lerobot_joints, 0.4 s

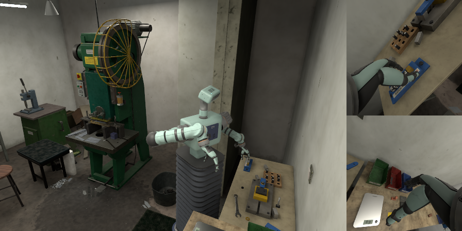R joints 74 92 -45 116 -122 96 -163, 430 -318 1374, 1 0 -100, 100 0 1, 81, tips 13 -10 103, 18 89 104, 3 90 105. L joints -61 26 23 128 52 -58 29, 61 463 955, -16 -8 -98, -87 -47 18, 18, tips 43 -36 100, 14 -87 103, 4 -45 91. Torso joints 443. Base. Camera 1184 -1066 2083, -78 51 -37, 55 83 0
{"right_j1.pos": 74.2, "right_j2.pos": 92.4, "right_j3.pos": -45.1, "right_j4.pos": 116.4, "right_j5.pos": -122.4, "right_j6.pos": 95.6, "right_j7.pos": -163.0, "right_grip.pos": 100, "right_thumb_x.pos": 12.6, "right_thumb_y.pos": -10.3, "right_thumb_z.pos": 103.3, "right_index_x.pos": 17.8, "right_index_y.pos": 89.0, "right_index_z.pos": 104.3, "right_middle_x.pos": 3.4, "right_middle_y.pos": 89.6, "right_middle_z.pos": 105.3, "left_j1.pos": -61.0, "left_j2.pos": 25.9, "left_j3.pos": 23.0, "left_j4.pos": 127.9, "left_j5.pos": 51.9, "left_j6.pos": -58.2, "left_j7.pos": 28.9, "left_grip.pos": 22, "left_thumb_x.pos": 43.4, "left_thumb_y.pos": -35.8, "left_thumb_z.pos": 100.0, "left_index_x.pos": 13.7, "left_index_y.pos": -87.2, "left_index_z.pos": 102.5, "left_middle_x.pos": 3.7, "left_middle_y.pos": -45.3, "left_middle_z.pos": 90.6, "t1.pos": 442.9, "forward.pos": 0.0, "left.pos": 0.0, "turn_left.pos": 0.0}

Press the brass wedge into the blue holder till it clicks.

{"right_j1.pos": 74.2, "right_j2.pos": 92.4, "right_j3.pos": -45.1, "right_j4.pos": 116.4, "right_j5.pos": -122.4, "right_j6.pos": 95.6, "right_j7.pos": -163.0, "right_grip.pos": 100, "right_thumb_x.pos": 12.6, "right_thumb_y.pos": -10.3, "right_thumb_z.pos": 103.3, "right_index_x.pos": 17.8, "right_index_y.pos": 89.0, "right_index_z.pos": 104.3, "right_middle_x.pos": 3.4, "right_middle_y.pos": 89.6, "right_middle_z.pos": 105.3, "left_j1.pos": -61.0, "left_j2.pos": 25.8, "left_j3.pos": 23.0, "left_j4.pos": 127.9, "left_j5.pos": 51.9, "left_j6.pos": -58.2, "left_j7.pos": 28.9, "left_grip.pos": 30, "left_thumb_x.pos": 48.9, "left_thumb_y.pos": -86.4, "left_thumb_z.pos": 62.6, "left_index_x.pos": 22.0, "left_index_y.pos": -117.1, "left_index_z.pos": 85.0, "left_middle_x.pos": 4.0, "left_middle_y.pos": -127.7, "left_middle_z.pos": 86.6, "t1.pos": 442.9, "forward.pos": 0.0, "left.pos": 0.0, "turn_left.pos": 0.0}
